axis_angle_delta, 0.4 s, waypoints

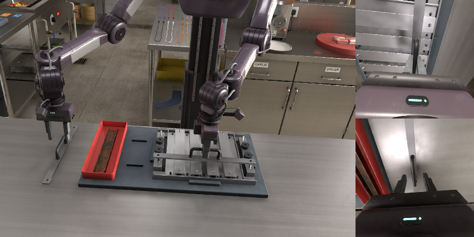R 504 -510 67, 0 0 -100, 0 -100 0, 44. L 578 -17 94, 0 0 -100, 100 1 0, 9. Base. Camera 1433 -131 739, -85 2 -52, -2 100 7

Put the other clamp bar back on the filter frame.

right position: -0.1 0.3 0.1
left position: -0.1 0.2 0.1; gripper: 0.0
base: 0.0 0.0 0.0
